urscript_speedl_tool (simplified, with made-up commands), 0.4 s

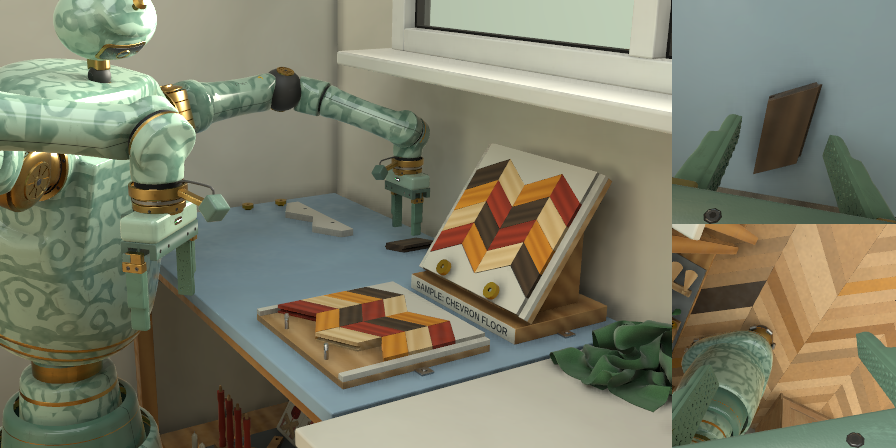R -211 413 1042, 0 100 0, -29 0 -96, 110. L 154 572 1899, 0 100 -1, -47 1 88, 66. Base. Camera 628, 0 29 96, 100 0 0

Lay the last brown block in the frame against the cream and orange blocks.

right: speedl(in_tool([0.000, 0.000, 0.000, 0.00, 0.00, 0.00]), a=5)
right: rq_move(0)
left: speedl(in_tool([-0.014, 0.005, 0.029, 0.00, 0.00, 0.00]), a=5)
left: rq_move(103)
set_base([0.000, 0.000, 0.000])
